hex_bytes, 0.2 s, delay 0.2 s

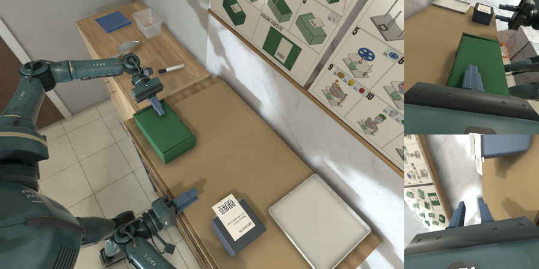R -11 699 221, 81 6 58, 1 99 -13, 30. L -137 723 546, 54 47 -70, -80 2 -60, 0. Base. Camera 815, 2 85 53, 100 -2 0

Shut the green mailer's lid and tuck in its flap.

8AA8507DC7E094188EC16800800800800800800FFF800800800
